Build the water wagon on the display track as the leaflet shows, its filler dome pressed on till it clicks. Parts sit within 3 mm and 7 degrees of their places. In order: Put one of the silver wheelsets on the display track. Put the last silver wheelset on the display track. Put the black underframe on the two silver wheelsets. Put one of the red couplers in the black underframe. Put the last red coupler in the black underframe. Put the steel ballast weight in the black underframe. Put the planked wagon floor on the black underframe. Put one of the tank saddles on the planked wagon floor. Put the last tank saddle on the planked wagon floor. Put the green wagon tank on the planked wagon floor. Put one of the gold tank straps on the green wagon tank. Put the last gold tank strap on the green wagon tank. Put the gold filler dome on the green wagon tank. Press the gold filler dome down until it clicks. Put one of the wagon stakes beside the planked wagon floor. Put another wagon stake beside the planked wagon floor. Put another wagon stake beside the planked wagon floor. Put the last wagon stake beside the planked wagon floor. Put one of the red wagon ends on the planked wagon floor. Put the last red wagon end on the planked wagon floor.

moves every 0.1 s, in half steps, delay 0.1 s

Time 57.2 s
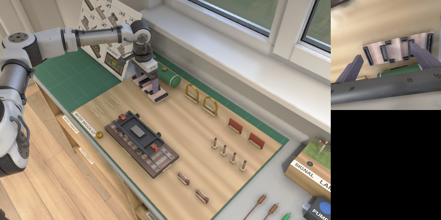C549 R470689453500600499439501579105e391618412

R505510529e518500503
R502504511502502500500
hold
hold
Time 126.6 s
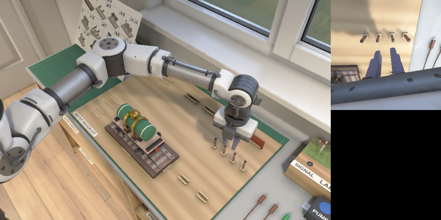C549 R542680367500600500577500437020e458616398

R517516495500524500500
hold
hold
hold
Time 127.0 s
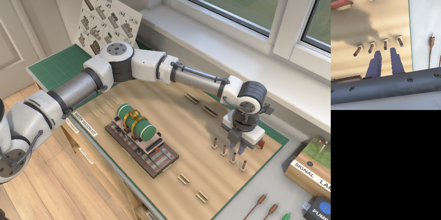C549 R545683366499600500568500426020e460617396

hold
hold
R500518502
R498534502
R498538502
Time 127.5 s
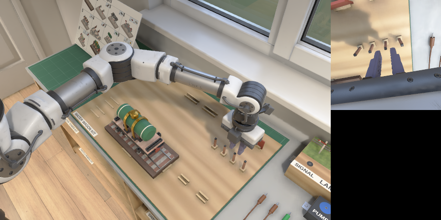C549 R545685366500600500568500426020e460619396

R500530500500500498500
R502524500
R500522500
R500518500
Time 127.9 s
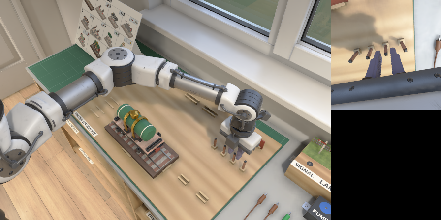C549 R544692367500600500568500426020e460622396

R500514500
hold
hold
R500500500500500500480
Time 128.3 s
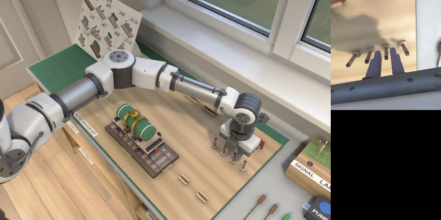C549 R544694367500600500568500426020e460623396

hold
hold
hold
hold
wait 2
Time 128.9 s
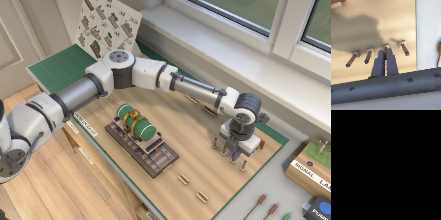C549 R544694367500600500568500426005e460623396

hold
R500490500
R498474500e497480504
R491446502e492468509
R480426506e481458517
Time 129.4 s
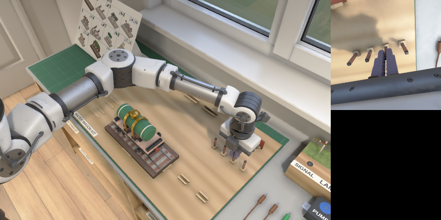C549 R544688367500600500568500427005e459620397

R457420514
R431424521
R409438528
R399452530e408470546
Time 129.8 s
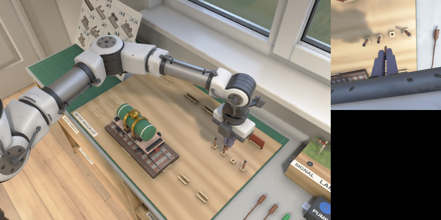C549 R534674370501600500568500426005e447612404

R392466530e400476542
R390474532e398482536
R388482534e390486530
R388490534
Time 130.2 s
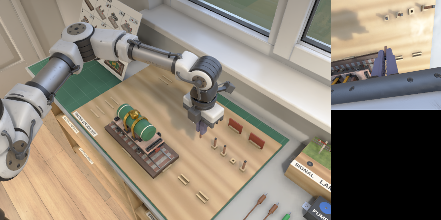C549 R512667376501600500568499426005e425608412

R390498534
R396506531
R414518524e408508503
R435526518e429504499
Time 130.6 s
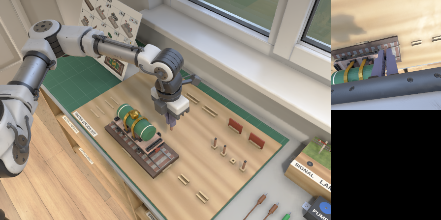C549 R490667382501600500568499427005e403610414

R466528510e462510499
R489524504e488512500
R500512500
hold
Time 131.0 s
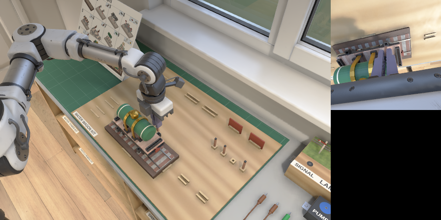C549 R484672384500600500568500427005e398611413

R500500500
hold
R500502500
R500508500500502500500
R500514500500502502500
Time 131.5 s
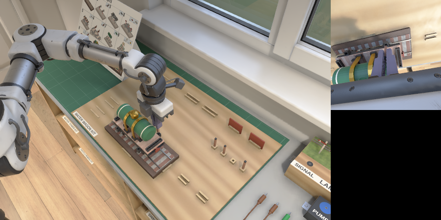C549 R483673384500600500568500426005e398611413

R502516500
R502514500
R500514500
R500512500
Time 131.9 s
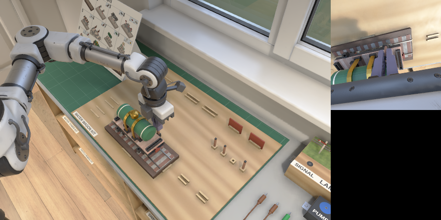C549 R484676384500600500567500426005e399613414

R500512500
R500508500
R500506500
hold
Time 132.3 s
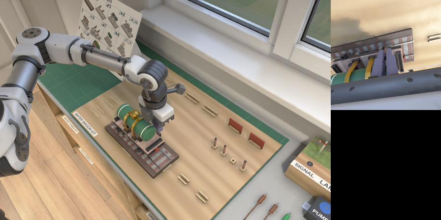C549 R484678384500600500567500426005e399614414

hold
hold
R500500500500500500511
hold
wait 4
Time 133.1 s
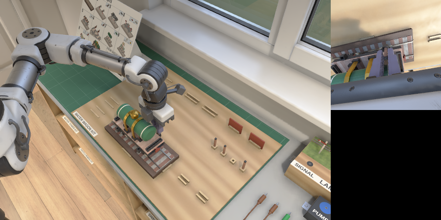C549 R484678383500600500567500426016e399614414

R500496500
R500478500
R504458501500500500504
R529454497
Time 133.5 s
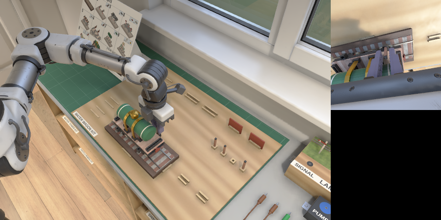C549 R484675384500600500567500426020e399612414

R560468495e561480501
R583492493500500500500e582488499
R595510494
R597522494
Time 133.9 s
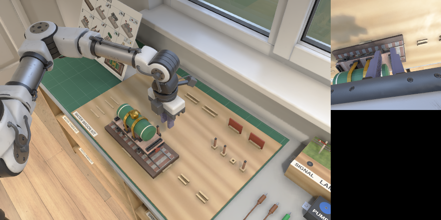C549 R496671383500600500567500426020e414610413

R597526494
R593532493
R591534493e582514477
R580532495
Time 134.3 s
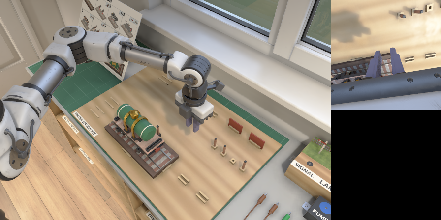C549 R516676382499600499567500426020e433614410

R570530495500498498500
R554528496
R539522497
R520514500
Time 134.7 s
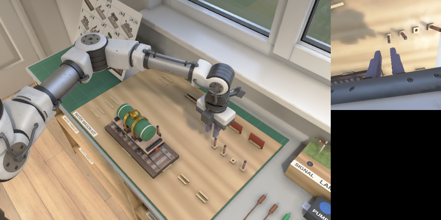C549 R529682381499600499568500427020e444617406

hold
hold
hold
hold
R500516500
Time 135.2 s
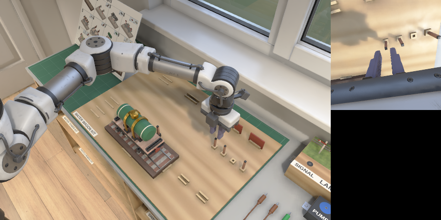C549 R531683381500600500568500427020e444618405

R500532500
R500536500
R500530500
R500524500e502508498
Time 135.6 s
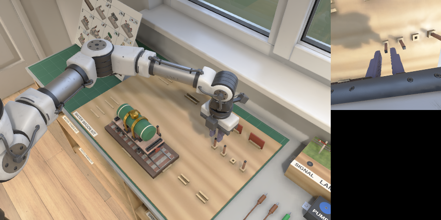C549 R531689381500600500568500427020e445621405

R500522500e500502500
R500518500
R500514500
hold
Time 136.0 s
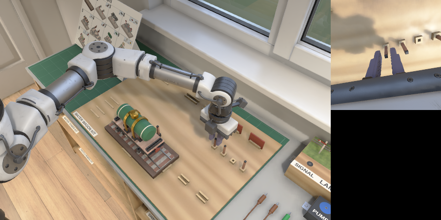C549 R531693381500600500568500427020e445622405

hold
R500500500
R500500500500500500480
hold
hold
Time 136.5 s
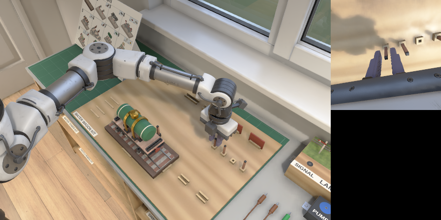C549 R531694381500600500568500427013e445622405

hold
hold
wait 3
R500490500
R496476501
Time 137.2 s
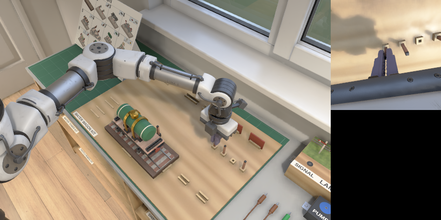C549 R531693381500600500568500427005e445622405

R478456508
R454442518
R430434527
R417434531e415462531
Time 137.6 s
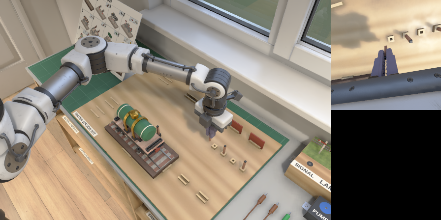C549 R523682384500600500568500427005e436617409

R408438533
R406440535
R402444536e399466515
R402446536e398468509
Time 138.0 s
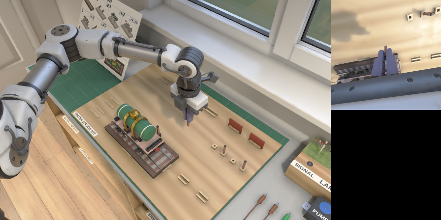C549 R503670391501600500568499427005e416610413

R400452536e396470503
R399456538
R397466539
R395478539
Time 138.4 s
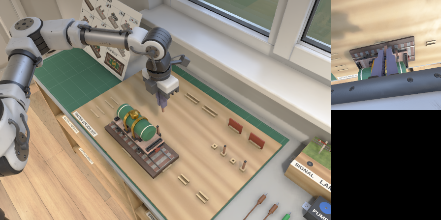C549 R482660398501600500568499427005e393606413

R400504536e394506478
R412530532e405514476
R443552522e440524483
R473560511e471532492
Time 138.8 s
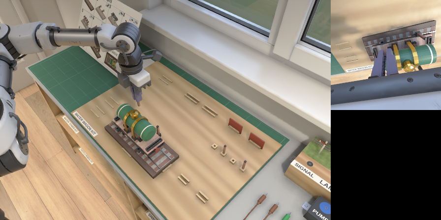C549 R465665404501600499568499427005e374609408

R493550503e494524497
R500530500
R500514500
hold
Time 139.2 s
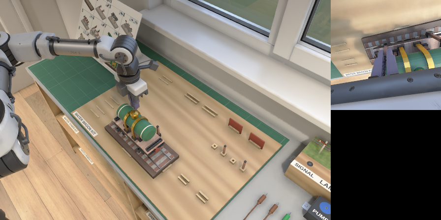C549 R464672405500600500568500427005e374613408

hold
hold
R500508500
R500516500500502502500
R502518500
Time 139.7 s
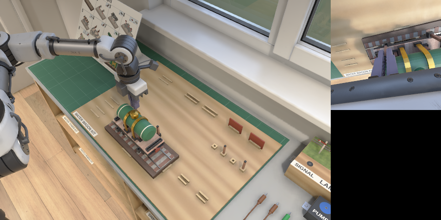C549 R464673405500600500568500427005e374613408

R502514500
R500512500
R500512500
R500514500
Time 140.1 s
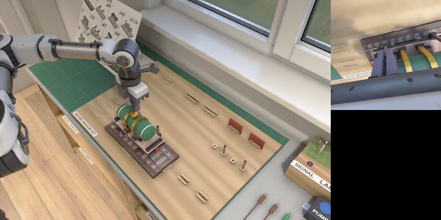C549 R464676405499600500567500426005e374615408

R500510500
R500506500
hold
hold
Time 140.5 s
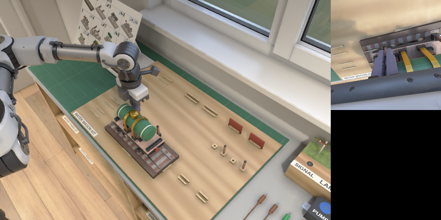C549 R464678405499600499567500426005e374616408

R500500500500500500511
hold
hold
hold
R500496500
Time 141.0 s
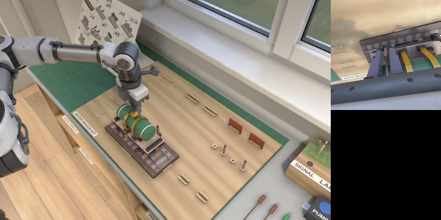C549 R464678405499600499567500426016e374616408

R500478500
R500454500500498500500
R500432500500490500500e498464500
R505420497500480500504e502454500
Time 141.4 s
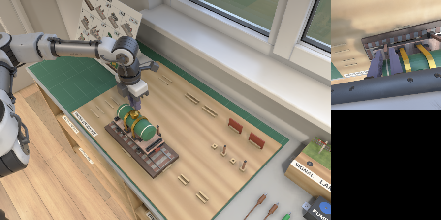C549 R464670405499600499569500428016e374612408

R514428492500460500500e516454503
R527448485500444500500e527468507
R541464479500436500500e543468510
R550476473500434500500
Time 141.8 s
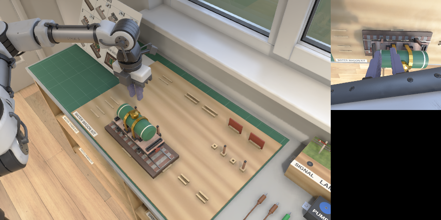C549 R470657402500600499592500462020e379603409

R559488466500434500500
R566496464502434500500
R571504460500434500500e577482511
R573508459500434498500e578482507
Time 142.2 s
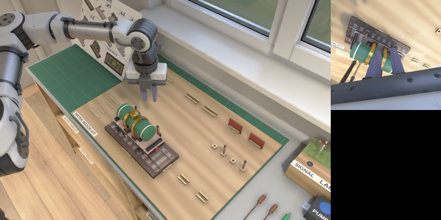C549 R482656395500600500600500502020e394600412

R577514460500434500500e585488504
R579520458500434500500e591498501
R582522456500434500500e590496497
R582524454500434498500
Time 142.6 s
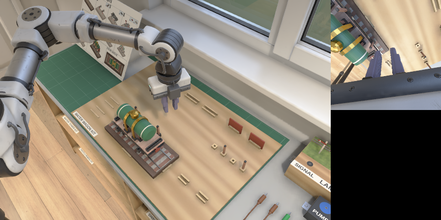C549 R499660387499600499588501547020e412598412

R582526454500434498500
R584530455500434500500
R584532455500434500500e594508477
R584532455500434500500e591510472
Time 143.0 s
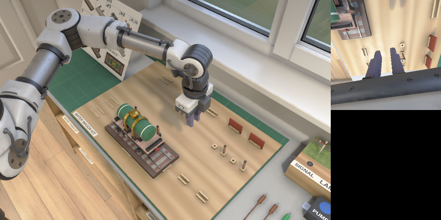C549 R516666378499600499557501582020e432600409

R580532456502434498500e585514469
R577534458502434498500e580516466
R577534460500434498500e578516462
R573534461500434500500e575518459
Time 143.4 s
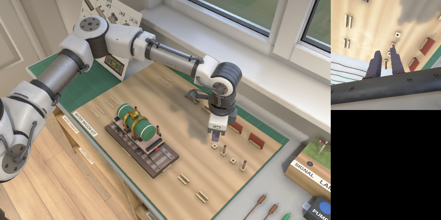C549 R532673369500600500514500599020e450603402

R568532464500434500500e567520460
R564532465500434498500e558516460
R557528470500434498500
R548526472500436498500
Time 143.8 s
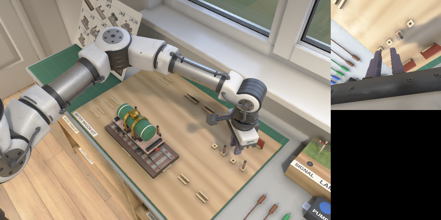C549 R546680362499600500467500594020e463607394

R536522480500434500500
R525516486500438500500e522508480
R511508494500460498500
hold
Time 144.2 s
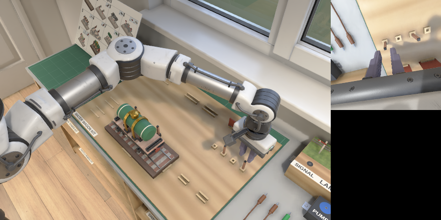C549 R551683359500600500433500574020e468609389

R500500500
hold
R500502500
R500516500
R500532500500502502500
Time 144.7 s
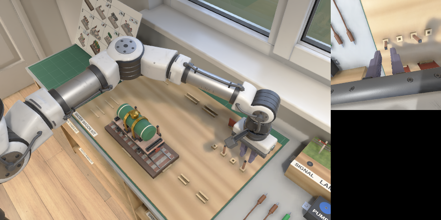C549 R551684359500600500432500574020e468610390

R500536500
R500530500500500500500
R500524500
R500522500
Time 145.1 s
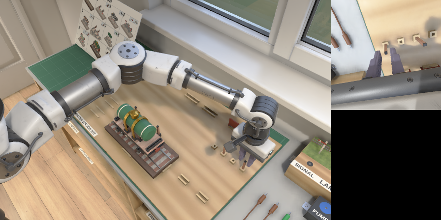C549 R551690359499600500433500574020e469614389

R500518500
R500512500e504500501
R500506500
hold
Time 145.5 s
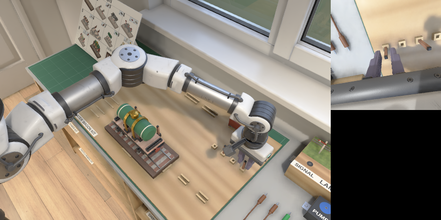C549 R551694359500600500433500574020e469614389

hold
R500500500500500500480
hold
hold
hold
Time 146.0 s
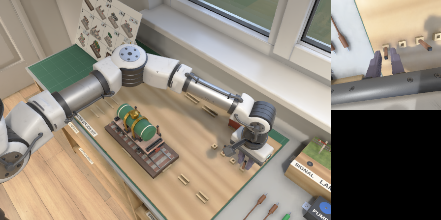C549 R551694359500600500433500574009e469614389

hold
hold
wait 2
R500490500
R496476501
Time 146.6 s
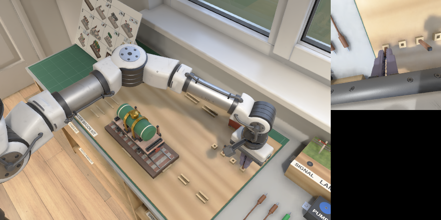C549 R551693359500600500433500574005e469614389

R477456504
R452444507
R429438509e440450546
R414436512
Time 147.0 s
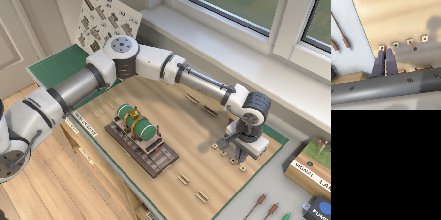C549 R543683360500600500433500574005e461607395

R406438513
R404438512
R402442514e415456539
R400444514e412452532
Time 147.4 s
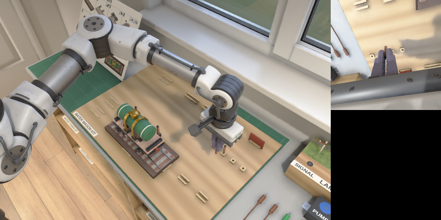C549 R523670362500600500433500574005e444598404

R398446513e407458529
R397450515e404466524
R397454515e399468519
R395456515e396472513
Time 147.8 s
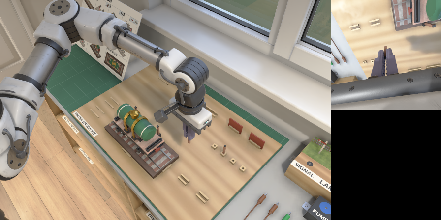C549 R503659365501600500433500574005e424590409

R393462514e390478510
R391470516e385484505
R389486516e382494498
R393504514e383506494
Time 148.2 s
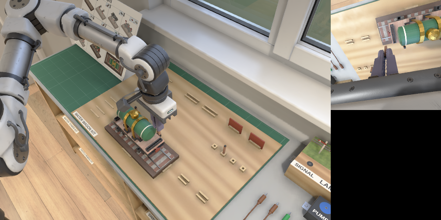C549 R480653368500600500433500574005e401586410

R419540511e415522496
R450572507e455534502
R477582502e486538508
R494572501e504536509
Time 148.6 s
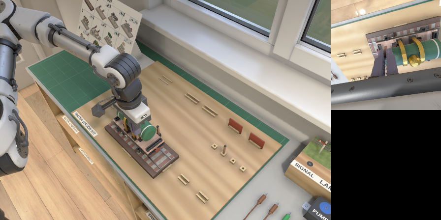C549 R468665369500600500433500574005e389593410

R500548500e507522507
R500528500
R500512500
hold
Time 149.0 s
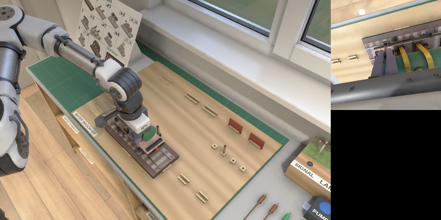C549 R468672369500600500433500574005e390596411

hold
R500500500
R500502500
R500508500
R500514500
R502516500
